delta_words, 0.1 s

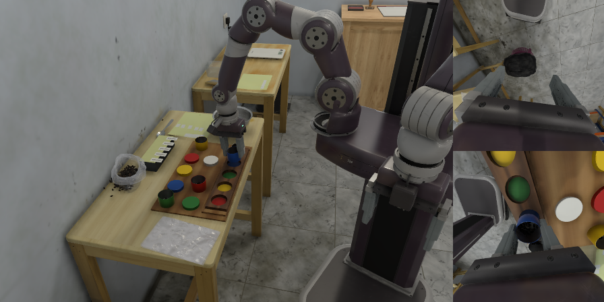R -5 693 1035, 10 99 -4, -90 11 41, 46. L 280 475 457, 0 100 0, 77 0 -63, 94. Base. Camera 755, -2 55 83, 100 4 0

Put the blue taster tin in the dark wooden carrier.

R left 3 down 13 near 2 tipnear 3 tipright 5 close 10 L right 0 B500500500
